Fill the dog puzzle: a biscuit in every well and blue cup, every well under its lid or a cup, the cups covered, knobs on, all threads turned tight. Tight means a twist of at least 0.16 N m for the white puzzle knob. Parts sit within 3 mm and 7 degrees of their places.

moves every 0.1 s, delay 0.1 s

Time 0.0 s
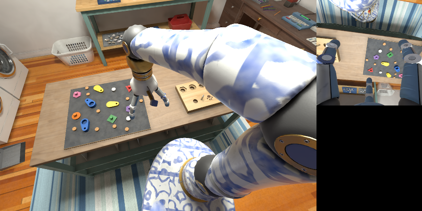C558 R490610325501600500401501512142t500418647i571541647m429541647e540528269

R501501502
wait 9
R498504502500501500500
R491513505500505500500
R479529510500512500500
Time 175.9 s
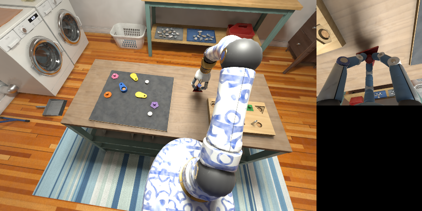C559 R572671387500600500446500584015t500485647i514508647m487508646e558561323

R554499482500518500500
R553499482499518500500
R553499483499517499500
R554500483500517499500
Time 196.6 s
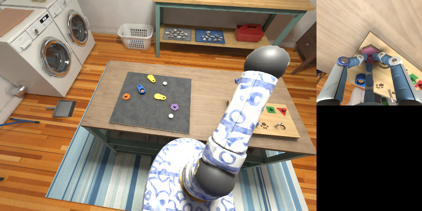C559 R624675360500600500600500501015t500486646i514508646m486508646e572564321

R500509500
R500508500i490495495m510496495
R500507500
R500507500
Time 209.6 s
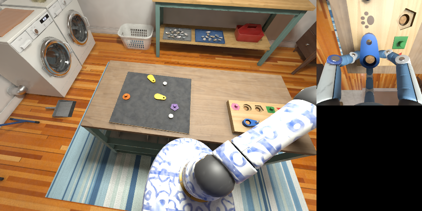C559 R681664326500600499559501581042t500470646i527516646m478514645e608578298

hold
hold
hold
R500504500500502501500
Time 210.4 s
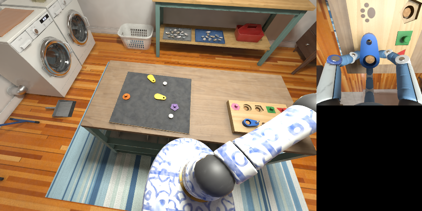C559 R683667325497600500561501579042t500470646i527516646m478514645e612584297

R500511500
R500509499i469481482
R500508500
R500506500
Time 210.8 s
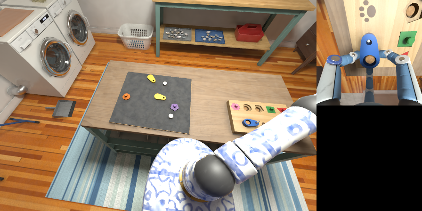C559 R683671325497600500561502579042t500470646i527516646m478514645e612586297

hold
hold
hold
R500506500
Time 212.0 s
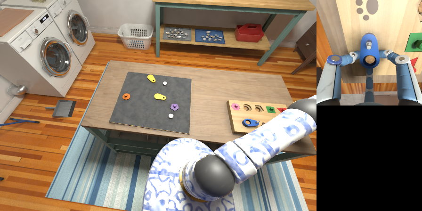C559 R683680325497600500561502579042t500470646i527516646m478514645e614591298

Rt500518493i476485488m520490491
Rt500506498i491495497m507496498
Rt500499500i501500500m499500500
Rt500499500i501500500m499500500
Rt500499500i501500500m499501500
Rt500498500i501501500m499501500
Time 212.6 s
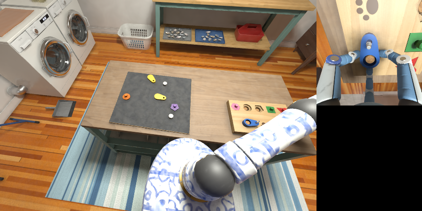C559 R683680325497600500561502579049t500466646i530518647m475515646e614591298

Rt500497500i502501500m498501500
hold
Rt500499500i501500500m496502500
Rm496502500
R500499500m496502500
R500490500
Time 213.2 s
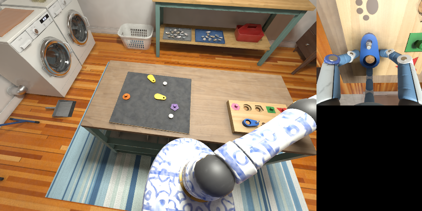C559 R683680325497600500561502579054t500465646i531518647m471517646e614591298

R497480500t500499500
R485472503500499500500
R472470507500497500500
R458476510500496500500
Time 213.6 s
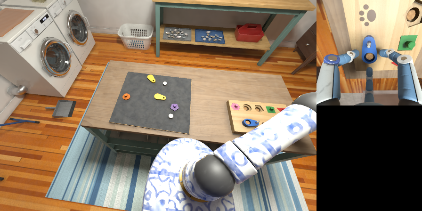C559 R677669326498600500559501580055t500464646i531518647m470518646e608578298

R449487512499496500500e464455510
R446495513499495500500e464462510
R445499513499495501500
R444501513500495501500
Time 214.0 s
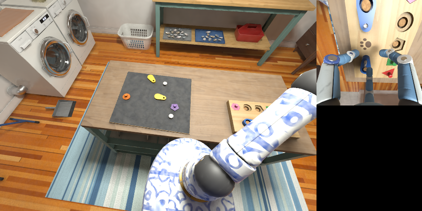C559 R658665331499600500555501584055t500464646i531518647m470518646e597564301

R445503514500495501500
R445504514499495501500
R446505513499496500500
R445505513500496500500
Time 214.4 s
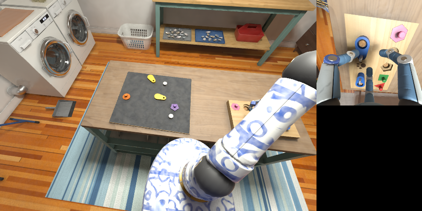C559 R634666337499600500548501587055t500464646i531518647m470518646e583554302

R445505513500495501500
R446506513500495501500
R446507513500495501500
R446506513500495500500
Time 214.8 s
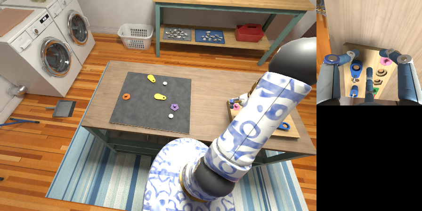C559 R607669343499600500541500591055t500464646i531518647m470518646e569547304

R446506513499496500500
R445507513499496501500
R446507512500495501500
R446507513500495500500
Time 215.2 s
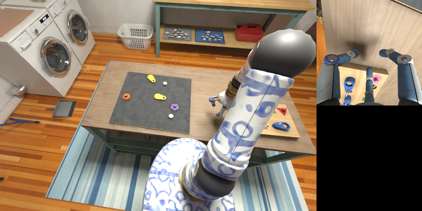C559 R584671348499600500535501594055t500464646i531518647m470518646e558545306

R446507513500495500500
R446507513500495500500
R447507513500496501500
R446507513500495501500
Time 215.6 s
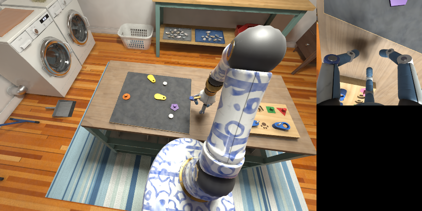C559 R563673353500600499529501596055t500464646i531518647m470518646e549545309

R446507513501495500500
R447507513501495500500
R448507512500496501500
R457506511500496501500
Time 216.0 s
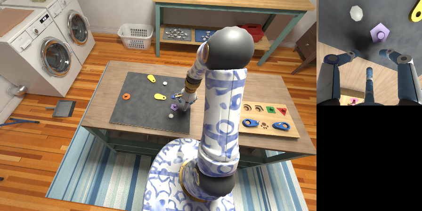C559 R540676359501600500522500598055t500464646i531518647m470518646e537547312

R468505508500497500500
R483503504
hold
R500501500
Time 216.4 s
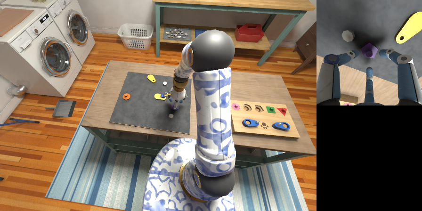C559 R528677362501600499519501598055t500464646i531518647m470518646e530550314

hold
hold
hold
Rt500505500i495497500m503497500
Rt500510500i490494500m508494500
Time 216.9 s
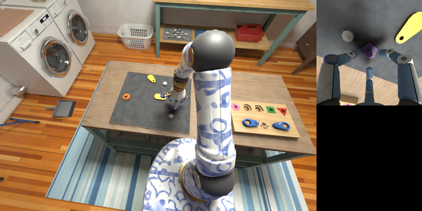C559 R528677362500600499519500598055t500464646i531518647m470518646e530550314

Rt500511501i490494500m509494501
Rt500502500i496498499m503498500
Rt500510496i486492494m513493495
Rt500503500i498499500m503499500
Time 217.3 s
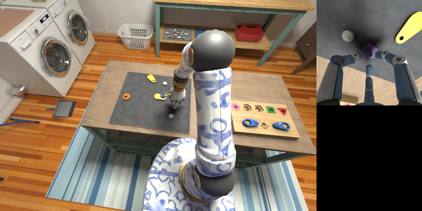C559 R528677362500600499519500598031t500475646i519511645m480512645e530550314

Rt500508498i492495497m509495497
Rt500497502i504502503m497502503
R500504500t500497501i504502502m497502502
R500508500
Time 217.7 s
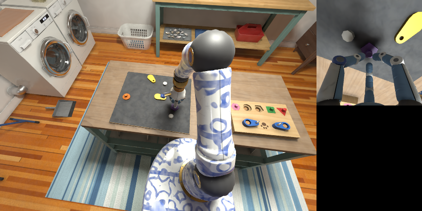C559 R528678362500600499519500598026t500478646i518510646m482510646e530550314

R500512500
R500514500
R500512500
R500509500
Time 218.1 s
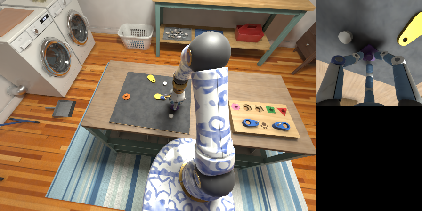C559 R528682362500600499519501598030t500477646i520511646m481511647e530552316

R500506500
hold
hold
hold
Rt500504500i496498500m504497500
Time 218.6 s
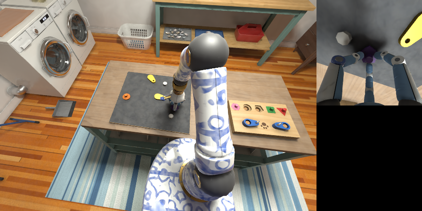C559 R528684362500600499519500598030t500477646i520511646m481511647e529554318

hold
Rt500504500i496498500m505497500
Rt500504500i496498500m505497500
Rt500504500i496498500m505497500
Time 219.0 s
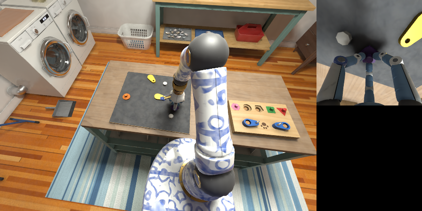C559 R528684362500600499519500598019t500482646i515509647m486508647e529554318

Rt500504500i496497500m505497500
Rt500502499i497498498m504498498
R500502500t500505497i493496496m508496495
Rt500508496i489494494m511494493
hold
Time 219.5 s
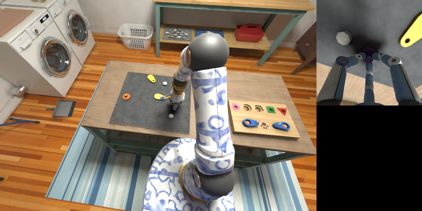C559 R528684362500600499519500598016t500483646i514508647m487507647e529554318

R501496499
R503487499500499500500i490494495m509495495
R514480499501496500500
R530480499500492500500
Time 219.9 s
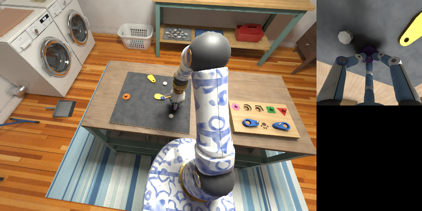C559 R529681362500600500518500598015t500483646i514508646m488507646e530552316

R543483499500490500500
R550488499500488500500
R553492498500486500500
R554495498500486500500
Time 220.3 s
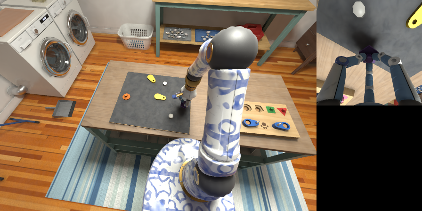C559 R548673361500600500501500600015t500483646i514508646m488507646e545547311

R554496498500487499500
R553496498500487499500
R553496498500487499500e525501496
R554497498500487499500e525503496
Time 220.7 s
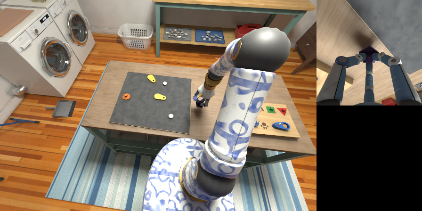C559 R572671360500600500480500598015t500483646i514508646m488507646e558547310

R554498498500486499500e526505496
R554498498500486500500
R554498498500487500500
R554499497500487499500
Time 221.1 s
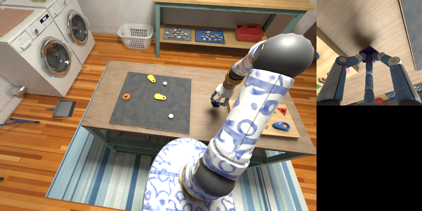C559 R595669359499600500461500592015t500483646i514508646m488507646e570551308

R553499497500486499500
R553498498500486499500
R553499498500487499500
R553500497501487499500
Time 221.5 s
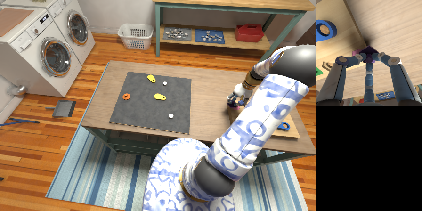C559 R616668359500600499444500583015t500483646i514508646m488507646e580555307

R554500497501486499500
R554500498500486499500
R553501498500487499500
R552503498501487499500
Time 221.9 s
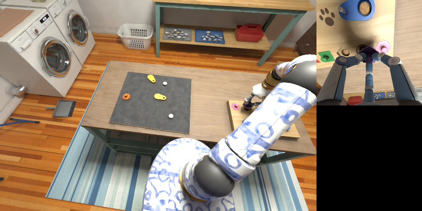C559 R639668358500600499428500570015t500483646i514508646m488507646e593564306

R545507497501489499500i492491495m506494497
R533512498500492499500m504495497
R519512500500495499500
R507507501
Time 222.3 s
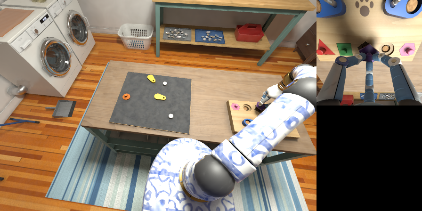C559 R658670356500600499418500557014t500482647i513509646m490506645e603578305

Ri493490495m503496498
R499501500t500508496i495491495m501497499
Rt500506497i496492496m499499500
hold
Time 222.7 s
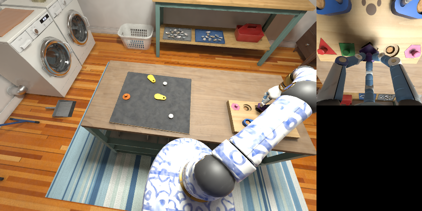C559 R660672357500600500417500556014t500482647i513509646m490505645e604580305

R500502500t500508497i496492497
R499506501500497500500t500509496
R499511502500494500500
R499512501
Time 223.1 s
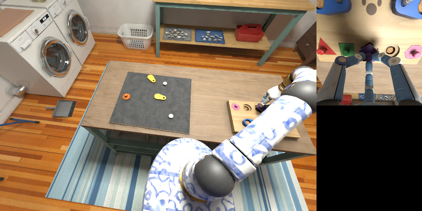C559 R660673357500600500415500553015t500482646i513509646m489506645e605581306

R500511500500498500500
R500508500
R500507500
R500506500
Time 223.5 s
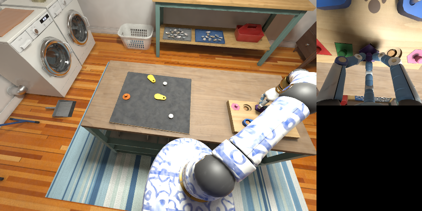C559 R660677357500600500414500550015t500482646i513509646m489506646e605583306

R500506500
R500505500
hold
hold
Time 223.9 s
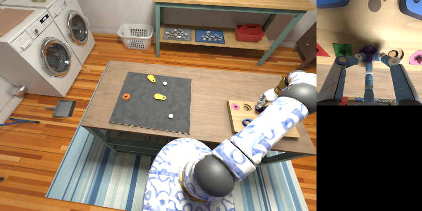C559 R660679357500600500414500550015t500482646i513509646m489506646e605584306

hold
Rt500504499i498496499
Rt500500499i499500500m501500500
Rt500499500i501500500m499501500
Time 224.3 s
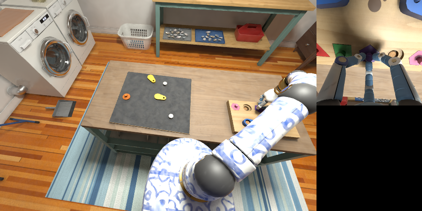C559 R660679357500600500414500550016t500482647i514510647m489506646e605584306

Rt500499500i502500500m498501500
Rt500498500i502500500m497501500
Rt500497500i503501500m497502500
Rt500497499i504502499m495503500
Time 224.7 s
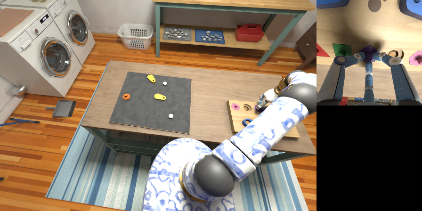C559 R660679357500600500414500550020t500480646i515510647m487507646e605584306

Rt500498500i504502500m495504501
Ri503501500m496503501
Rm497502501
R498496500
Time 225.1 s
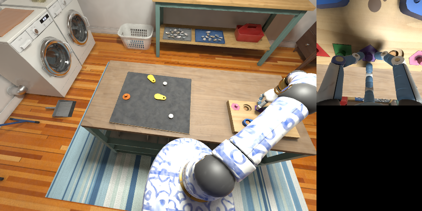C559 R660679357500600500414500550029t500477646i519512646m482510646e605584306

R496486500
R485480502
R467482504
R453487505
